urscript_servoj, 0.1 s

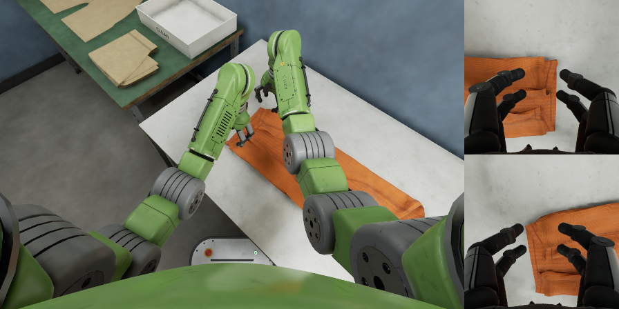R joints -6 28 32 46 134 126 -86, 647 -146 79, 9 -1 -100, -69 -72 -5, 49, tips 18 -33 146, 18 32 146, -18 32 146, -18 -33 146. L joints -26 5 50 57 121 147 13, 501 -12 76, -1 -1 -100, 69 72 -1, 49, tips 18 33 146, 18 -32 146, -18 -32 146, -18 32 146. Torso joints 696. Base. Head 0 63. Camera 96 -1 722, 45 0 -89, 0 -100 0
servoj([-0.0980, 0.4913, 0.5569, 0.8051, 2.3460, 2.2042, -1.4946]) # right
rq_move(156) # right
set_thumb([0.018, -0.033, 0.146]) # right
set_index([0.018, 0.032, 0.146]) # right
set_middle([-0.018, 0.032, 0.146]) # right
set_ring([-0.018, -0.033, 0.146]) # right
servoj([-0.4570, 0.0915, 0.8679, 0.9945, 2.1174, 2.5668, 0.2283]) # left
rq_move(156) # left
set_thumb([0.018, 0.033, 0.146]) # left
set_index([0.018, -0.032, 0.146]) # left
set_middle([-0.018, -0.032, 0.146]) # left
set_ring([-0.018, 0.032, 0.146]) # left
set_torso([0.696])
set_base([0.000, 0.000, 0.0000])
set_head([-0.0007, 1.1007])

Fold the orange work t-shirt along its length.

servoj([-0.1186, 0.5925, 0.4539, 0.7015, 2.3686, 2.1503, -1.4732]) # right
rq_move(141) # right
set_thumb([0.018, -0.036, 0.147]) # right
set_index([0.018, 0.036, 0.147]) # right
set_middle([-0.018, 0.036, 0.146]) # right
set_ring([-0.018, -0.036, 0.146]) # right
servoj([-0.4450, 0.1017, 0.7745, 1.0450, 2.1960, 2.4938, 0.3168]) # left
rq_move(143) # left
set_thumb([0.018, 0.036, 0.147]) # left
set_index([0.018, -0.035, 0.146]) # left
set_middle([-0.018, -0.035, 0.146]) # left
set_ring([-0.018, 0.036, 0.146]) # left
